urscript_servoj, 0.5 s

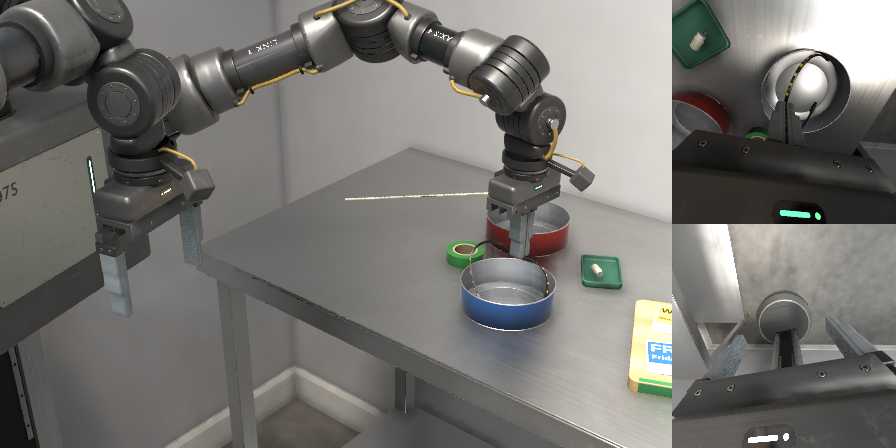R joints 130 16 -86 118 -84 41 -164, 378 -85 239, 0 0 -100, 0 -100 0, 110. L joints 118 32 -137 66 -72 34 99, 617 432 84, -1 0 -100, -34 -94 0, 1. Torso joints 628. Camera 964 -729 719, -44 78 -44, 88 48 -3
servoj([2.2722, 0.2725, -1.4949, 2.0552, -1.4587, 0.7170, -2.8607]) # right
rq_move(0) # right
servoj([2.0668, 0.5603, -2.3919, 1.1463, -1.2522, 0.6002, 1.7283]) # left
rq_move(253) # left
set_torso([0.628])

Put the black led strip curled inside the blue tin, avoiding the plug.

servoj([2.2717, 0.2732, -1.4953, 2.0546, -1.4587, 0.7174, -2.8618]) # right
servoj([1.9482, 0.5241, -2.3870, 1.0369, -1.1893, 0.5884, 1.7124]) # left
rq_move(249) # left
